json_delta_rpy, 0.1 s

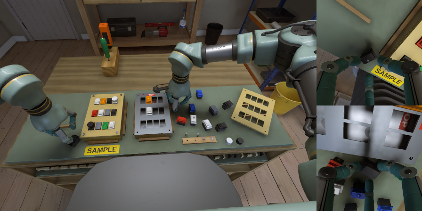R 507 -111 57, 0 0 -100, 94 -33 0, 38, tips 0 -27 147, 24 13 146, -23 14 146. L 374 303 94, 0 0 -100, 89 -46 1, 38, tips 0 27 147, 23 -13 146, -23 -14 147. Base. Head -4 52. Camera 101 -4 581, 61 -4 -79, -7 -100 0

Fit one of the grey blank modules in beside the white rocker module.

{}
